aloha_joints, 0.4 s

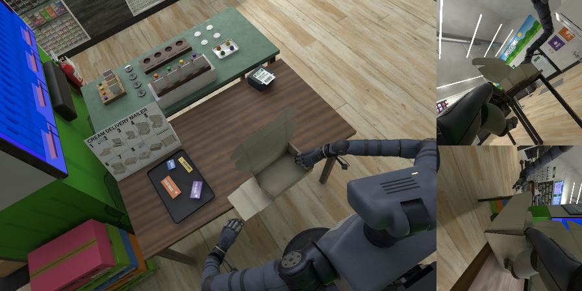R joints 24 53 -56 108 62 -26 -72, 488 -146 835, 67 8 -74, -11 99 1, 7, tips 13 40 122, 21 61 124, 4 62 123, -13 62 121, -27 63 110. L joints 34 56 -102 58 30 78 21, 385 293 759, 34 -71 -61, -26 55 -79, 21, tips 15 -29 124, 21 -64 125, 4 -65 126, -12 -66 121, -28 -68 110. Torso joints 749. Base. Camera 67 300 2111, 50 -9 -86, -49 -85 -19
[0.593, 0.970, -1.784, 1.012, 0.531, 1.357, 0.363, 0.21, 0.015, -0.029, 0.124, 0.021, -0.064, 0.125, 0.004, -0.065, 0.126, -0.012, -0.066, 0.121, -0.028, -0.068, 0.110, 0.419, 0.918, -0.983, 1.884, 1.083, -0.447, -1.258, 0.07, 0.013, 0.040, 0.122, 0.021, 0.061, 0.124, 0.004, 0.062, 0.123, -0.013, 0.062, 0.121, -0.027, 0.063, 0.110, 0.749, 0.000, 0.000, 0.000]

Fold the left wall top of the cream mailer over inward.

[0.597, 0.963, -1.786, 1.001, 0.528, 1.352, 0.371, 0.22, 0.015, -0.028, 0.124, 0.021, -0.064, 0.125, 0.004, -0.065, 0.126, -0.012, -0.066, 0.122, -0.028, -0.068, 0.110, 0.424, 0.904, -0.999, 1.854, 1.098, -0.441, -1.284, 0.00, 0.018, 0.064, 0.110, 0.021, 0.049, 0.119, 0.005, 0.058, 0.123, -0.012, 0.059, 0.120, -0.027, 0.063, 0.110, 0.748, 0.000, 0.000, 0.000]
